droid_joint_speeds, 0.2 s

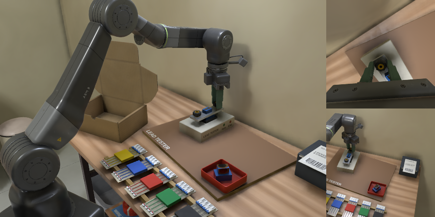R joints 18 49 53 0 78 28, 644 -260 99, 0 0 -100, -72 -70 0, 33. Torso joints 343. Camera -302 -662 573, 75 50 -43, 54 -84 -5

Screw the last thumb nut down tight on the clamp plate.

[0.00, 0.00, -0.01, 0.01, 0.01, -1.96, 0.70, 0.000]
